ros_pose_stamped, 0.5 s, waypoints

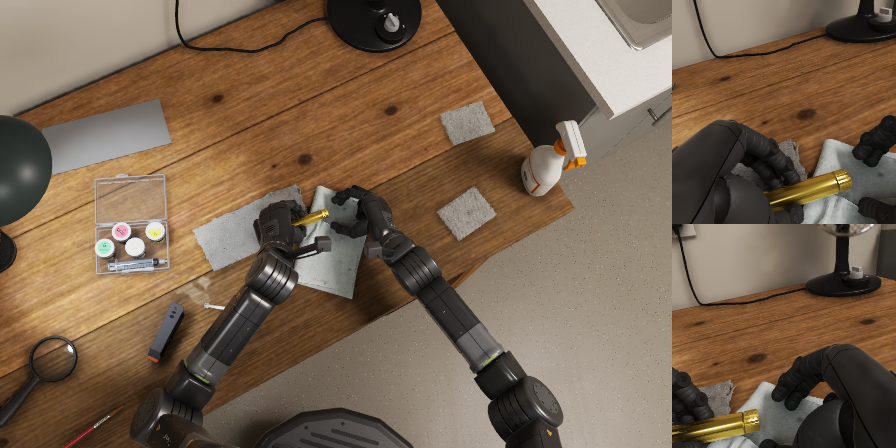R 567 194 22, 2 73 -69, 98 13 16, 34, tips 15 22 124, 24 71 125, 7 71 125, -10 41 66, -21 39 60. L 525 263 24, 36 -32 -87, -77 -63 -9, 12, tips 15 -32 124, 24 -61 125, 6 -58 125, -10 -43 56, -22 -42 51. Camera 78 187 1426, 32 0 -95, 27 -96 8
right_pose: {position: {x: 0.5669, y: 0.1944, z: 0.0220}, orientation: {x: -0.581, y: -0.711, z: -0.312, w: 0.243}}
right_gripper: {position: 0.0336}
right_thumb: {thumb_x: 0.0154, thumb_y: 0.0223, thumb_z: 0.1241}
right_index: {index_x: 0.0239, index_y: 0.0708, index_z: 0.1249}
right_middle: {middle_x: 0.0065, middle_y: 0.0710, middle_z: 0.1248}
right_ring: {ring_x: -0.0096, ring_y: 0.0406, ring_z: 0.0664}
right_little: {little_x: -0.0214, little_y: 0.0391, little_z: 0.0601}
left_pose: {position: {x: 0.5246, y: 0.2633, z: 0.0245}, orientation: {x: 0.870, y: -0.424, z: 0.241, w: 0.068}}
left_gripper: {position: 0.0122}
left_thumb: {thumb_x: 0.0147, thumb_y: -0.0324, thumb_z: 0.1235}
left_index: {index_x: 0.0242, index_y: -0.0610, index_z: 0.1250}
left_middle: {middle_x: 0.0060, middle_y: -0.0582, middle_z: 0.1254}
left_ring: {ring_x: -0.0099, ring_y: -0.0431, ring_z: 0.0557}
left_little: {little_x: -0.0220, little_y: -0.0420, little_z: 0.0505}

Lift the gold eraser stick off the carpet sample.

right_pose: {position: {x: 0.5670, y: 0.1947, z: 0.0184}, orientation: {x: -0.581, y: -0.711, z: -0.312, w: 0.243}}
right_gripper: {position: 0.0339}
right_thumb: {thumb_x: 0.0153, thumb_y: 0.0220, thumb_z: 0.1242}
right_index: {index_x: 0.0239, index_y: 0.0713, index_z: 0.1254}
right_middle: {middle_x: 0.0066, middle_y: 0.0717, middle_z: 0.1254}
right_ring: {ring_x: -0.0097, ring_y: 0.0398, ring_z: 0.0662}
right_little: {little_x: -0.0210, little_y: 0.0398, little_z: 0.0597}
left_pose: {position: {x: 0.5251, y: 0.2639, z: 0.0613}, orientation: {x: 0.868, y: -0.430, z: 0.241, w: 0.068}}
left_gripper: {position: 0.0000}
left_thumb: {thumb_x: 0.0171, thumb_y: -0.0478, thumb_z: 0.1184}
left_index: {index_x: 0.0227, index_y: -0.0529, index_z: 0.1223}
left_middle: {middle_x: 0.0055, middle_y: -0.0490, middle_z: 0.1211}
left_ring: {ring_x: -0.0100, ring_y: -0.0426, ring_z: 0.0559}
left_little: {little_x: -0.0215, little_y: -0.0416, little_z: 0.0508}
